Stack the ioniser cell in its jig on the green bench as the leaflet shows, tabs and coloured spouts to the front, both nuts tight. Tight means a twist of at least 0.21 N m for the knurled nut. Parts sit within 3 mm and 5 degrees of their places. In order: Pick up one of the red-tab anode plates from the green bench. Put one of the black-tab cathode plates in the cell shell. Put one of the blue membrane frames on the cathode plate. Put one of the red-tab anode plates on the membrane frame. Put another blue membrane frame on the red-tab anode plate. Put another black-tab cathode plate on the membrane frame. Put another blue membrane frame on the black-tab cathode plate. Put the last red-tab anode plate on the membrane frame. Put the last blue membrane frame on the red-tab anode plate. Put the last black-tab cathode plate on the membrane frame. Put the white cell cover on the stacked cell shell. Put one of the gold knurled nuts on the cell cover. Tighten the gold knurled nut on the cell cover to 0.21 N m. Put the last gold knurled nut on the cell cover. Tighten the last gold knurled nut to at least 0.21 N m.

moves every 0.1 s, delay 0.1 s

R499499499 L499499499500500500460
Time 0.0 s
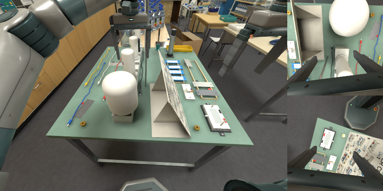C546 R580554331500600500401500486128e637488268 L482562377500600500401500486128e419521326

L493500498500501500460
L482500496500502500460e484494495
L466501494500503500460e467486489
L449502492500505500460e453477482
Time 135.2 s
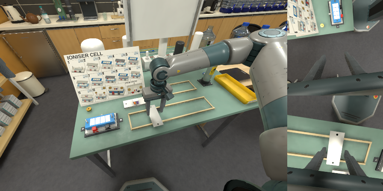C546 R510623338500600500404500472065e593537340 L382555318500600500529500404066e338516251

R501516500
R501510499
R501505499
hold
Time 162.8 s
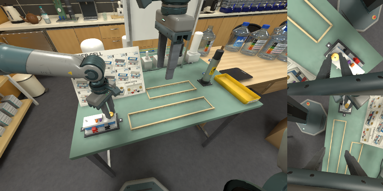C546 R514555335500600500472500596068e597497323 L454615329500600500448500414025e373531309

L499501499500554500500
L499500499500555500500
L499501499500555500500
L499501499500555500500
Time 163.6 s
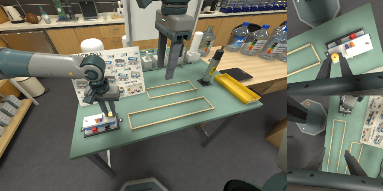C546 R514555335500600500472500596068e597497323 L454615329500600500401500511025e372535309

L499501499500555500500
L498500499500555500500
L499500499500554500500
L499501499500554500500
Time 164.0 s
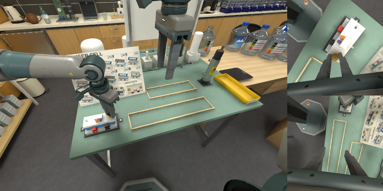C546 R514555335500600500472500596068e597497323 L454615329500600500418500557025e372537309

L499501499500552500500
L499501499500539500500
hold
hold
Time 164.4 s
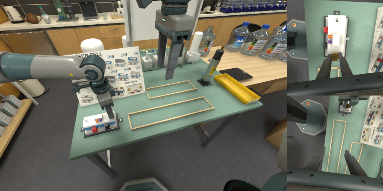C546 R514555335500600500472500596068e597497323 L454615329500600500462500593025e372539309

hold
hold
hold
L500499499500500500500
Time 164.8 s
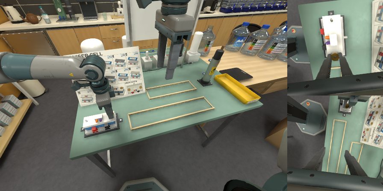C546 R514555335500600500472500596068e597497323 L454615329500600500468500595025e372539309

hold
hold
hold
L500499499500500500512
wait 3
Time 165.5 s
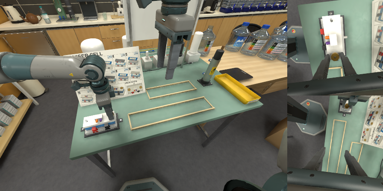C546 R514555335500600500472500596068e597497323 L454615329500600500468500595037e372539309

L500500499500498500500
L499500499500482500500
L499501499500460500500
L499501499500439500500e501499500
L499501499500427500500
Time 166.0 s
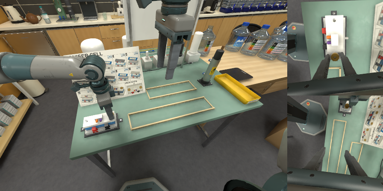C546 R514555335500600500472500596068e597497323 L454615329500600500455500589037e372539309

L500500499500422501500
L500500499500420500500e502494500
L500499499500419500500
L500499499500419500500
